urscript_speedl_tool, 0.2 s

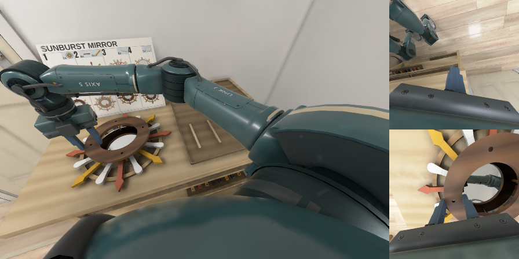R -334 327 258, 0 100 0, 88 1 48, 38. L -416 276 -23, 2 100 0, -99 2 13, 0. Base. Head -37 46. Camera 1190, 0 72 70, 100 0 0

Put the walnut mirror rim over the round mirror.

speedl(in_tool([0.002, 0.002, 0.021, -0.02, -0.02, 0.04]), a=5) # right
rq_move(255) # right
speedl(in_tool([0.000, 0.000, 0.000, 0.00, 0.00, 0.00]), a=5) # left
rq_move(254) # left
set_base([0.000, 0.000, 0.00])
set_head([0.00, 0.00])
